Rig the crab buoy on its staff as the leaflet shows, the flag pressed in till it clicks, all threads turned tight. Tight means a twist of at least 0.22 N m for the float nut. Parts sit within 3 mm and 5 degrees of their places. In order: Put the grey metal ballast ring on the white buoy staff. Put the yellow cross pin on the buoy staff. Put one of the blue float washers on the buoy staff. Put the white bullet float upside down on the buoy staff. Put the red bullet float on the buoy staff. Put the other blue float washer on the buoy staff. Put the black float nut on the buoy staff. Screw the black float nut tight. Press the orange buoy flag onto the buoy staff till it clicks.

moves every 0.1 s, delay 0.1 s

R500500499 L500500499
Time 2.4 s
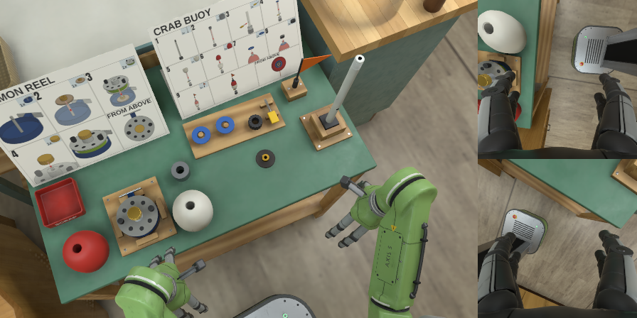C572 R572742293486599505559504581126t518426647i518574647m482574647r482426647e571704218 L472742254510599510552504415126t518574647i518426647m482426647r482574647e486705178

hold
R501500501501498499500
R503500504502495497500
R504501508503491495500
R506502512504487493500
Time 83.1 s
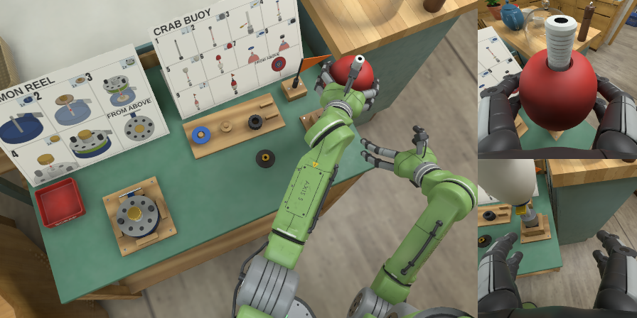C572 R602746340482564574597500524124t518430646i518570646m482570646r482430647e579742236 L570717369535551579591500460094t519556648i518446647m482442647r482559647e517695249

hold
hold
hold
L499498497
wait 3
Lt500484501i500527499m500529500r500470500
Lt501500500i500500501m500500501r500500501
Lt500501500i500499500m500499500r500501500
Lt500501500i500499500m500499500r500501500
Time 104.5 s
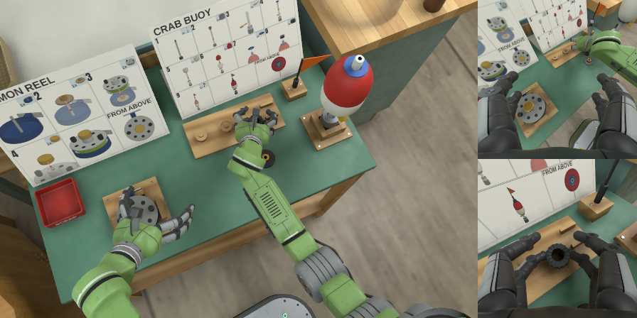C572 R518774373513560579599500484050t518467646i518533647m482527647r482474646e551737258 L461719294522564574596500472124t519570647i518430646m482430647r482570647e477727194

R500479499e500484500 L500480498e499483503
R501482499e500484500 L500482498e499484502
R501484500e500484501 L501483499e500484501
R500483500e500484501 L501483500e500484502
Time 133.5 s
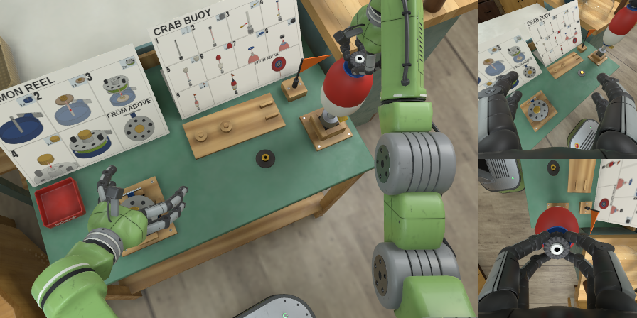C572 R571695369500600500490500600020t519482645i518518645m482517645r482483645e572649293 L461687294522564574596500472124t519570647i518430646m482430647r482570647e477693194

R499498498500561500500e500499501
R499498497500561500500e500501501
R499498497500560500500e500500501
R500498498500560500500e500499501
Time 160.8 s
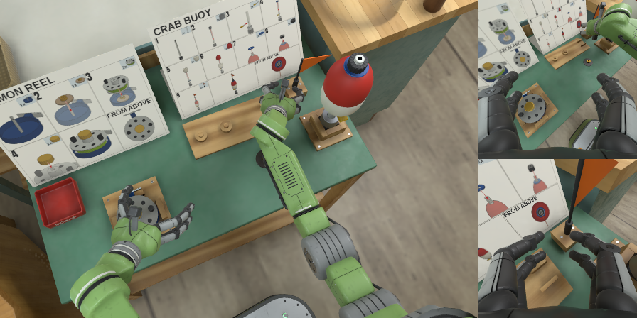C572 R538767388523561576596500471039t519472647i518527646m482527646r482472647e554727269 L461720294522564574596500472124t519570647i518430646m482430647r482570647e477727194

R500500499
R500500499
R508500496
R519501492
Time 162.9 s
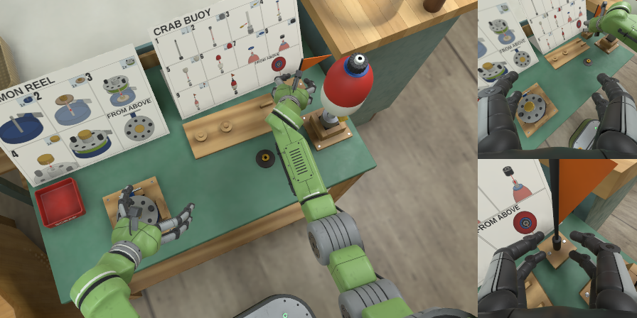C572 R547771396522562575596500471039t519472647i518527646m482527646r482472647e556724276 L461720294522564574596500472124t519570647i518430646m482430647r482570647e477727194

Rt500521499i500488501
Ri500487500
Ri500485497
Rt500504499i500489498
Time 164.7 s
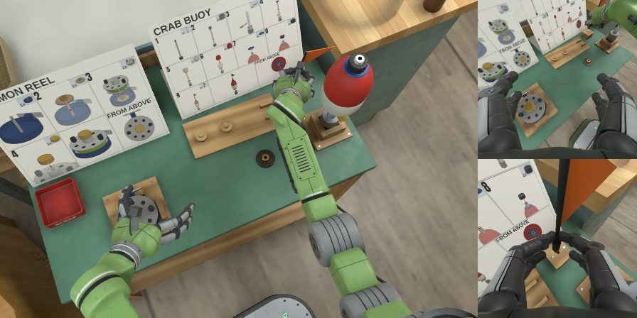C572 R545756395522562576596501471000t519492646i518508646m482527646r482472647e555721274 L461720294522564574596500472124t519570647i518430646m482430647r482570647e477727194

R482447484
R485445483
R491443482500500499500
R495441482500499499500
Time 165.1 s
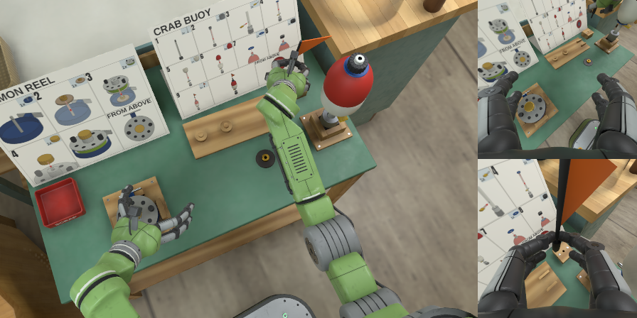C572 R539734389522561576596501471000t519492646i518508646m482527646r482472647e553716272 L461720294522564574596500472124t519570647i518430646m482430647r482570647e477727194

R502442483
R506442484499498500500
R512443484
R516443484500498500500
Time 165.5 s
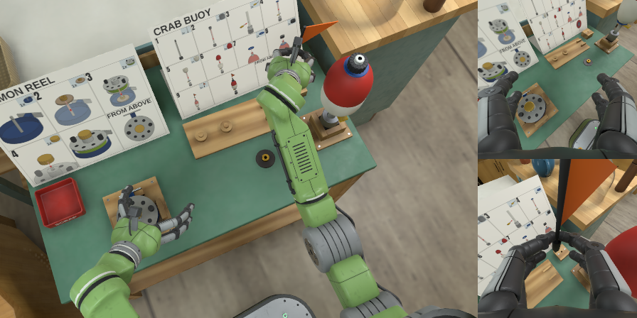C572 R540708381521561576597500474000t519492646i518508646m482527646r482472647e553709272 L461720294522564574596500472124t519570647i518430646m482430647r482570647e477727194

R520445484500498500500
R524446484500498500500
R527448483
R531451483
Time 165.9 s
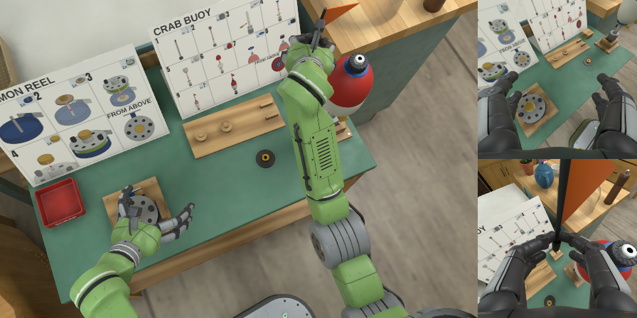C572 R548689376518561577597500477000t519492646i518508646m482527646r482472647e556701273 L461720294522564574596500472124t519570647i518430646m482430647r482570647e477727194

R536457483500502500500
R540463483500504500500
R540475485499505500500
R534485488499506500500
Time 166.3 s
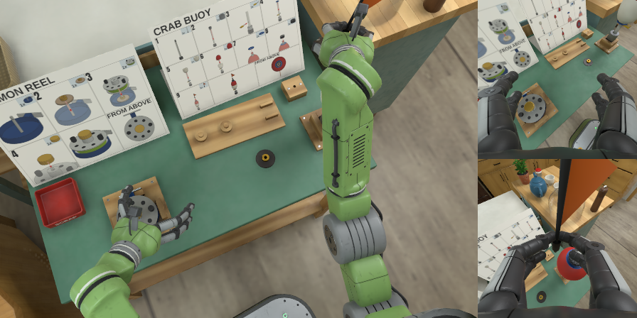C572 R563673369521561576596500474000t519492646i518508646m482527646r482472647e562694274 L461720294522564574596500472124t519570647i518430646m482430647r482570647e477727194

R520494493
R507497497
hold
hold
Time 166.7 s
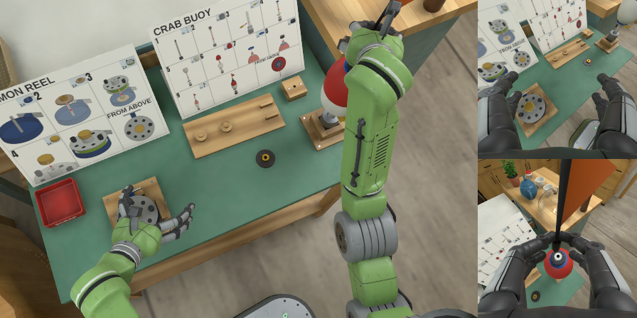C572 R570670367524562575595500470000t519492646i518508646m482527646r482472647e563693274 L461720294522564574596500472124t519570647i518430646m482430647r482570647e477727194

hold
hold
hold
R500499498
hold
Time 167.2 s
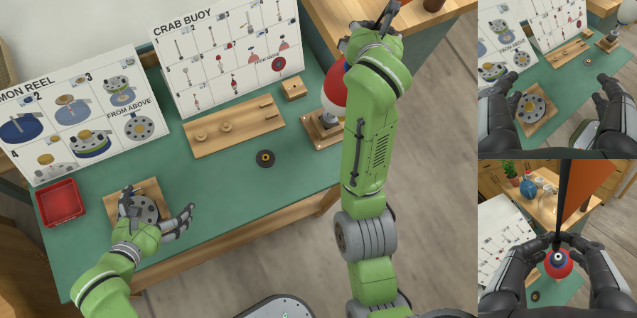C572 R570670367524562575595500469000t519492646i518508646m482527646r482472647e563693274 L461720294522564574596500472124t519570647i518430646m482430647r482570647e477727194

R500499498
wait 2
R500507497500501497500
R499514496500502494500
R499517496500502494500
R500513496500502495500
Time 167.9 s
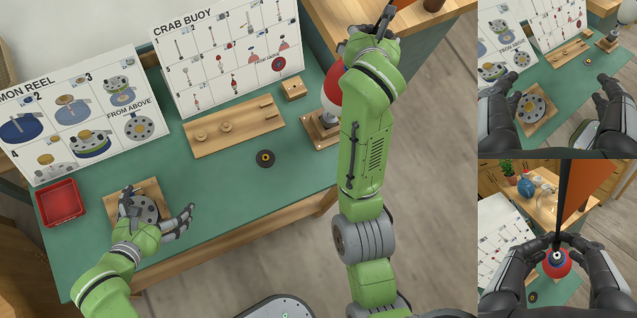C572 R570674366528561574595495468000t519492646i518508646m482527646r482472647e562697272 L461720294522564574596500472124t519570647i518430646m482430647r482570647e477727194

R500510497
R500507498
R500506499
R500505499
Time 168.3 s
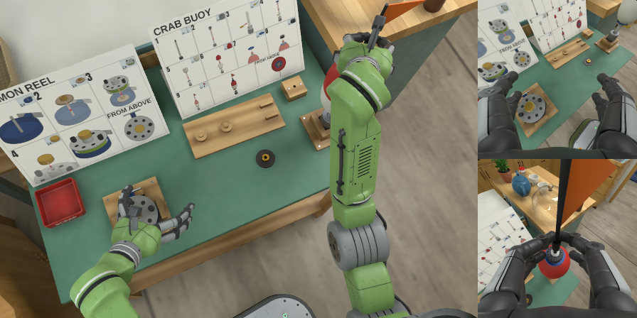C572 R570679366531560574594492467000t519492646i518508646m482527646r482472647e562700271 L461720294522564574596500472124t519570647i518430646m482430647r482570647e477727194

R500506499
R500506499
hold
hold
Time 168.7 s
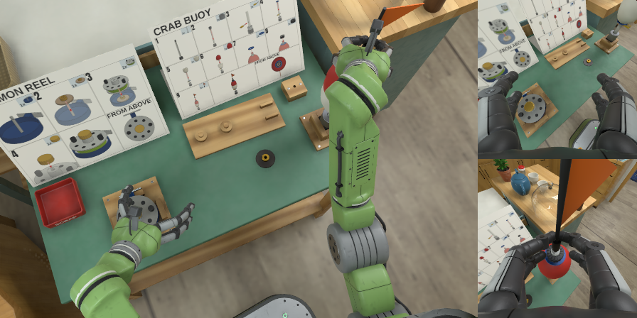C572 R570681366531560574594492467000t519492646i518508646m482527646r482472647e562701270 L461720294522564574596500472124t519570647i518430646m482430647r482570647e477727194

R501499498
hold
hold
hold
hold
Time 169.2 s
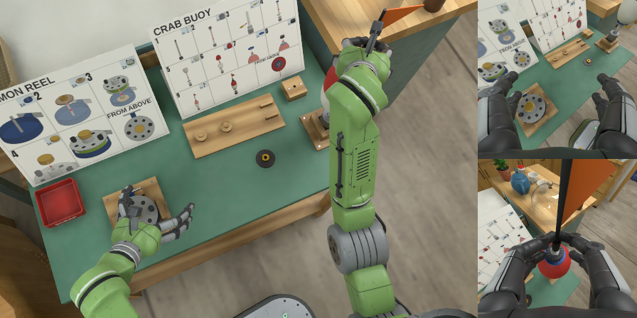C572 R570681366531560574594492467000t519492646i518508646m482527646r482472647e562702270 L461720294522564574596500472124t519570647i518430646m482430647r482570647e477727194

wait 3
Rt499502500i500498499m500490500r500508500
Rt498504501i500497499m500489502r500511502
Rt498506500i500495497m500489501r500511501
Rt498508499i500492496m500488500r500512500
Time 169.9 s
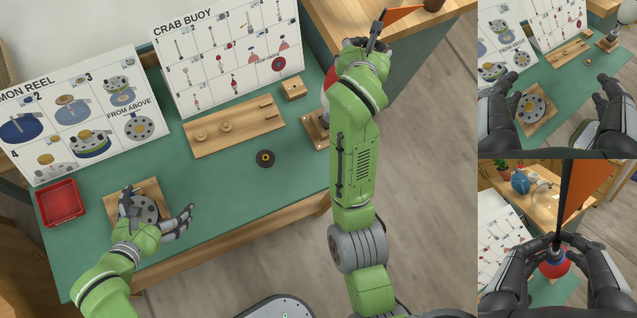C572 R570681366531560574594492467001t517493647i518510647m482517648r482482648e562702270 L461720294522564574596500472124t519570647i518430646m482430647r482570647e477727194

Rt500509497i500488494m500490499r500511499
Rt501509494i500485492
Rt502509492i500482491r500505499
hold
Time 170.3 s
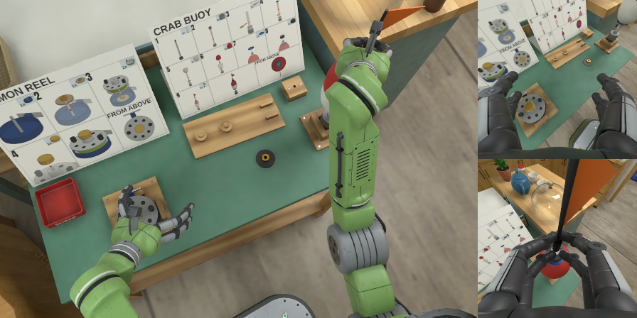C572 R570681366531560574594492467000t518494646i518509646m482509647r482491647e562702270 L461720294522564574596500472124t519570647i518430646m482430647r482570647e477727194

hold
hold
hold
hold
R500501499500497500500
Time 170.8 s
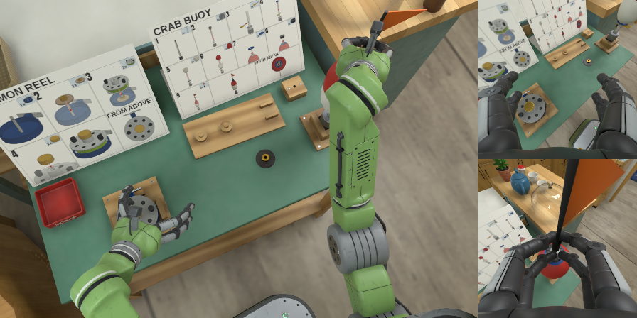C572 R570681366531560574594492467000t519493645i518508645m482509647r482492647e562702270 L461720294522564574596500472124t519570647i518430646m482430647r482570647e477727194

R501503498500493500500
R502506498500494500500
R502508499500496500500
R501510500
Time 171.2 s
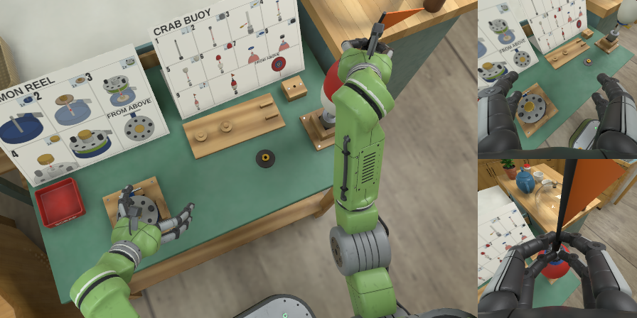C572 R570683366526560576596492474000t519493645i518508645m482509647r482492647e564704268 L461720294522564574596500472124t519570647i518430646m482430647r482570647e477727194

R500510500502499500500
R500507500506500500500
R500507500510500500500
R500508501513499500500t498501503i500497501
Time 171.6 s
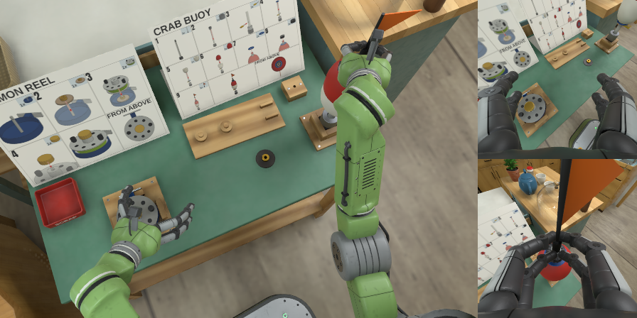C572 R570685366525553581596494474000t520493644i518508645m482509647r482492646e564709265 L461720294522564574596500472124t519570647i518430646m482430647r482570647e477727194

R501508501515499500500t496502503i500495500
R501507501514500500500t495503503i500492499e502529484 Le500499501
R501507501512500499500t495505501i500489497
R501507501507500499500t497506497i500486494m500498499r500502500
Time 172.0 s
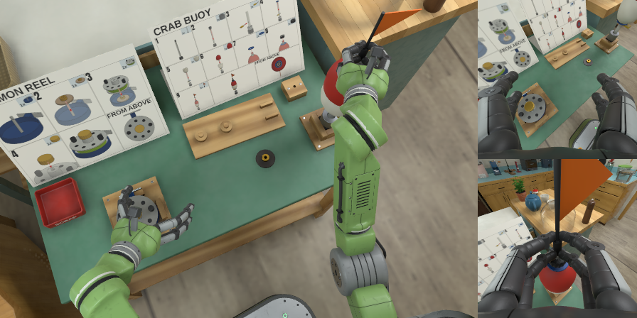C572 R570685366524536590597500474001t517492649i518509648m482509647r482491647e565719259 L461720293522564574596500472124t519570647i518430646m482430647r482570647e477727194

Rt499508493i500485492
hold
Rt502503496i500497497r500502499
R501506501t503505495i500496496r500503499
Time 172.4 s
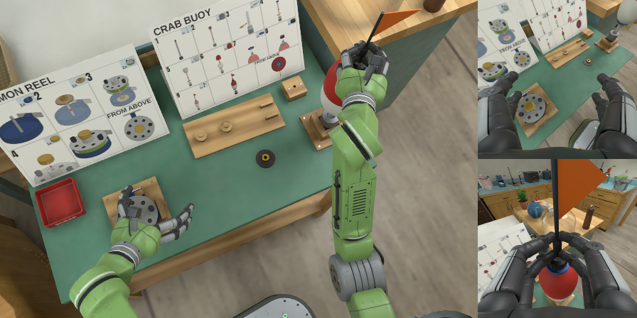C572 R570685366524533591597500474001t518491647i518508647m482509647r482491647e566720258 L461720294522564574596500472124t519570647i518430646m482430647r482570647e477727194

R501508501t503508494i500495496m500496500r500504498
R501509501t502510494i500492495r500505498
R501511501t500512495i500489494m500493499r500506498
R501513502t498514496i500486494m500492498r500507498
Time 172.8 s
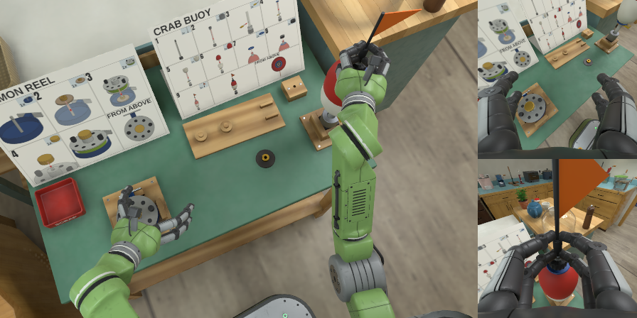C572 R570686366524533591597500474001t521492645i518509645m482510648r482491647e566721257 L461720293522564574596500472124t519570647i518430646m482430647r482570647e477727194

hold
hold
R502512503t497502499i500493499m500497497r500501499
Rt496502498i500490498m500495496
R502511503t495503497i500487497m500494495r500502499
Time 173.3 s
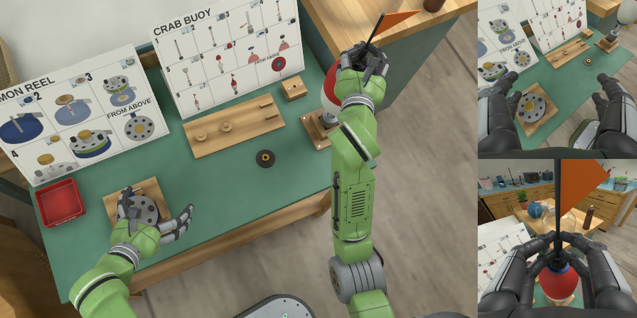C572 R570686366524532592597500474002t519492647i518509647m482510647r482491647e566721257 L461720293522564574596500472124t519570647i518430646m482430647r482570647e477727194

R501504501t496506496i500485496m500492496
R501498500t497509495i500484494m500492497r500505499
R500497500t498512495i500484492m500492499r500508498
hold
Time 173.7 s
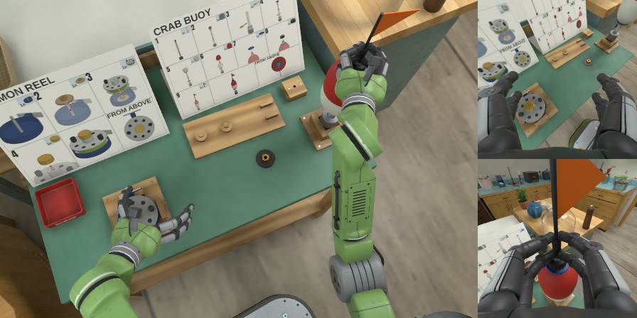C572 R570685366525534591597500474001t517490646i518507647m482508645r482489647e565720258 L461720294522564574596500472124t519570647i518430646m482430647r482570647e477727194

Rt502506499i500499497m500501502r500504499
Rt504509497i500500497r500506497
R501499498501500500500t505512496i500500497m500501502r500508496
Rt504514494i500496495r500508495
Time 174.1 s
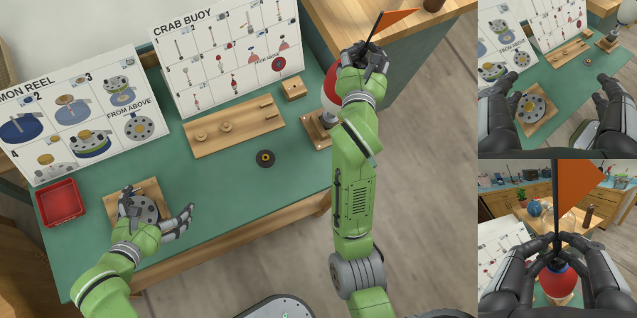C572 R570685366525534591597500474002t520493647i518511646m482510648r482493646e565720258 L461720294522564574596500472124t519570647i518430646m482430647r482570647e477727194

Rt501513494i500490495m500497499r500506497
Rt499506497i500493497m500497498r500502499
Rt499499500i500498500m500498499r500497502
Rt499497501i500500501m500500499r500496502
Rt500497501i500501501m500501500r500495502
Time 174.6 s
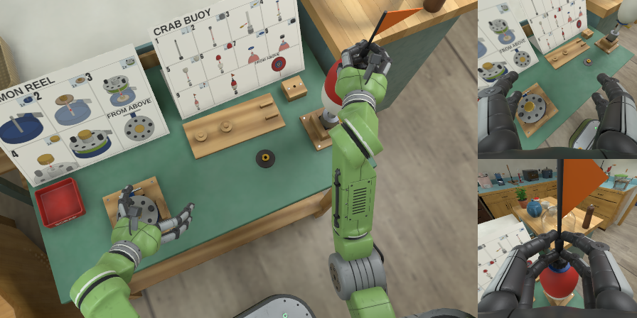C572 R570685366525534591597500474005t520492647i518513647m482512648r482493646e565720258 L461720294522564574596500472124t519570647i518430646m482430647r482570647e477727194

Rt500497500i500502500m500502500r500496501
Rt500497499i500503500m500503500r500496500
Rt499490499i500508500m500508499r500492500
Rt498484499i500513500m500512499r500486500
Rt498482500i500516500m500515499r500482501
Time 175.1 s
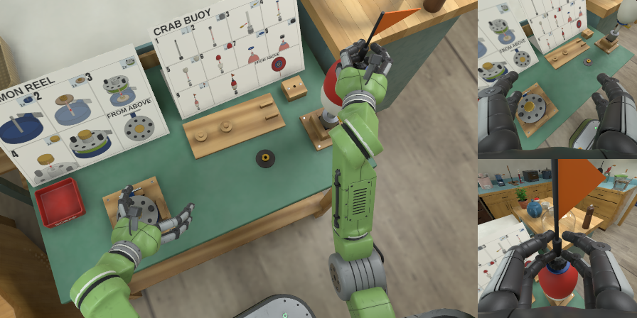C572 R570685366525534591597500474022t520482646i518520647m482518647r482485646e566720258 L461720294522564574596500472124t519570647i518430646m482430647r482570647e477727194

Rt499483500i500518500m500516500r500481501
Rt500488500i500514500m500513500r500485500
Ri500507500
Ri500501500
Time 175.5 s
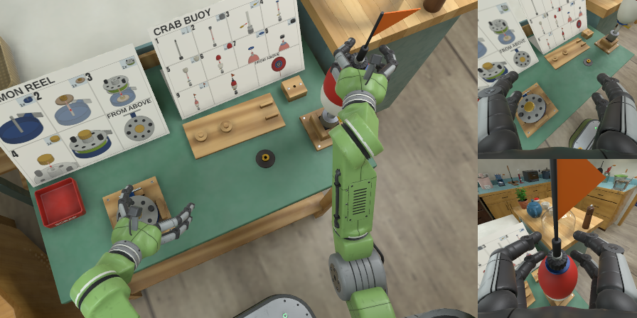C572 R570685366525534591597500474057t519464646i518537647m482534647r482466647e566720258 L461720294522564574596500472124t519570647i518430646m482430647r482570647e477727194

hold
R499499494
R495499482
R493502471497500501500
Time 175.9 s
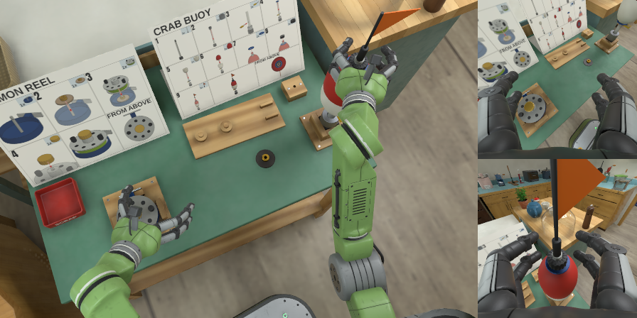C572 R569685364525534591597500474057t519464646i518536647m482535647r482464646e565721256 L461720294522564574596500472124t519570647i518430646m482430647r482570647e477727194

R492509467493500502500
R492517468488500503500
R491525469484500504500
R493527472483500504500
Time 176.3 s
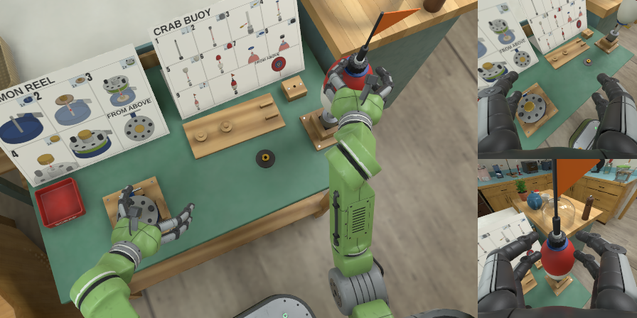C572 R566690352523544587597500474057t519464646i518536647m482535647r482464646e565721249 L461720294522564574596500472124t519570647i518430646m482430647r482570647e477727194

R494524476485500504500
R496518482489500503500
R498509490494501501500
hold
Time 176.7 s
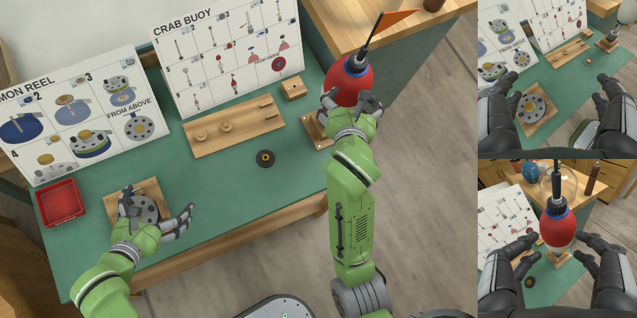C572 R564700343521560577597500474057t519464646i518536647m482535647r482464646e566719245 L461720294522564574596500472124t519570647i518430646m482430647r482570647e477727194

R500499499499500500500
hold
hold
hold
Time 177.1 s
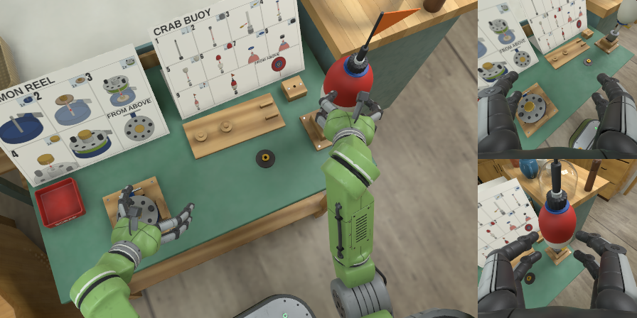C572 R564700343521561577597499474057t519464646i518536647m482535647r482464646e566719246 L461720294522564574596500472124t519570647i518430646m482430647r482570647e477727194

hold
hold
hold
hold
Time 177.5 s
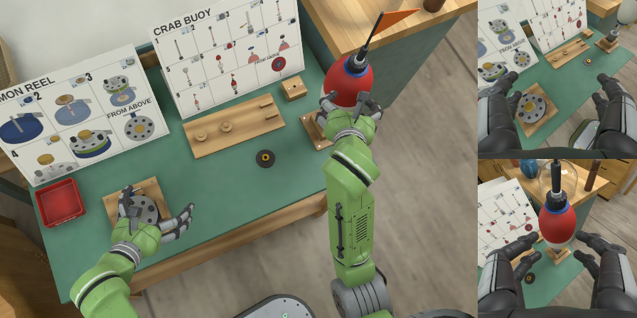C572 R564700343521561577597500474057t519464646i518536647m482535647r482464646e566719246 L461720294522564574596500472124t519570647i518430646m482430647r482570647e477727194

hold
hold
hold
hold
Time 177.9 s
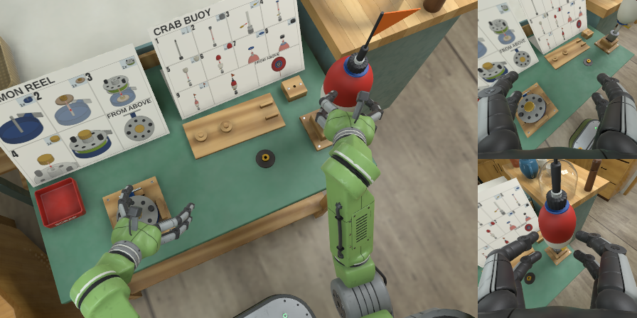C572 R564700343521561577597500474057t519464646i518536647m482535647r482464646e566719246 L461720294522564574596500472124t519570647i518430646m482430647r482570647e477727194

done
